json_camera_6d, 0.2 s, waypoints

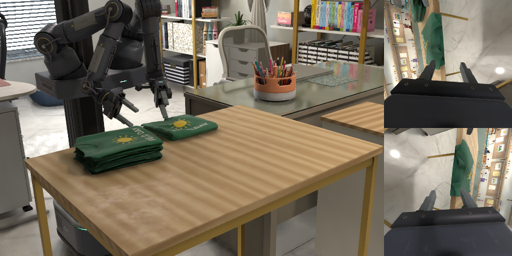R -231 -42 1749, 78 55 -29, 36 -78 -51, 61. L -108 -76 1838, 25 70 -67, -9 71 70, 61. Base. Camera 531, -3 -95 -32
{"right": {"position": [-0.231, -0.042, 1.749], "rotation": [0.508, -0.295, 0.809, 0.359, -0.782, -0.510], "gripper": 0.061}, "left": {"position": [-0.108, -0.076, 1.838], "rotation": [-0.964, 0.115, -0.241, -0.091, 0.709, 0.699], "gripper": 0.061}, "base": [0.000, 0.000, 0.000]}

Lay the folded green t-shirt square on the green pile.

{"right": {"position": [-0.225, -0.033, 1.746], "rotation": [0.543, -0.281, 0.791, 0.217, -0.864, -0.455], "gripper": 0.065}, "left": {"position": [-0.104, -0.066, 1.833], "rotation": [-0.955, 0.129, -0.269, -0.052, 0.815, 0.577], "gripper": 0.065}, "base": [0.000, 0.000, 0.000]}
